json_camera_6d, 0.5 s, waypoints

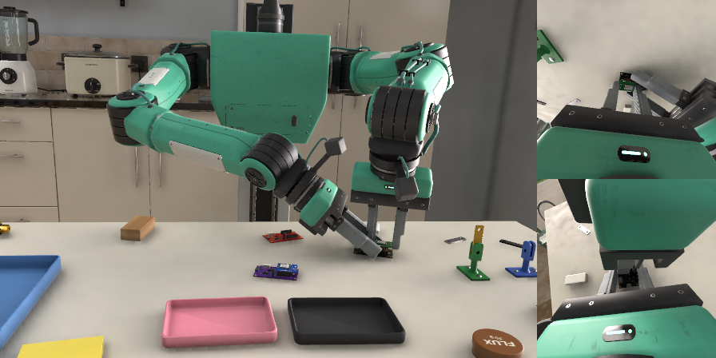R 164 103 742, 78 63 -5, -24 23 -94, 34. L 182 94 739, 2 88 48, -97 -10 22, 27. Camera 287, 3 -97 -24
{"right": {"position": [0.164, 0.103, 0.742], "rotation": [0.582, -0.745, -0.327, -0.242, 0.225, -0.944], "gripper": 0.034}, "left": {"position": [0.182, 0.094, 0.739], "rotation": [-0.245, 0.473, -0.846, -0.969, -0.101, 0.224], "gripper": 0.027}}

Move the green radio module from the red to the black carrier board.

{"right": {"position": [0.164, 0.107, 0.743], "rotation": [0.587, -0.740, -0.328, -0.245, 0.224, -0.943], "gripper": 0.000}, "left": {"position": [0.182, 0.104, 0.741], "rotation": [-0.250, 0.476, -0.843, -0.968, -0.096, 0.233], "gripper": 0.000}}
